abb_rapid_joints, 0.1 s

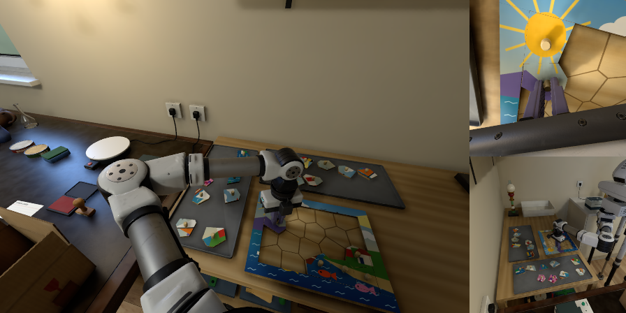R joints -55 96 91 125 81 86 -92, 615 -57 31, -7 -3 -100, 38 -93 0, 11. Torso joints 558. Base. Camera 255 15 561, 77 14 -62, 18 -98 0
MoveAbsJ [-55.3,96.1,90.6,125.4,81.3,85.9,-91.9], vmax, fine, tool0;
g_MoveTo 11.2;
Set_torso [557.8];
Set_base [0.0,0.0,0.0];

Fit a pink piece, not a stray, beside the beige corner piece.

g_MoveTo 27.2;
Set_base [-0.1,-0.1,0.0];
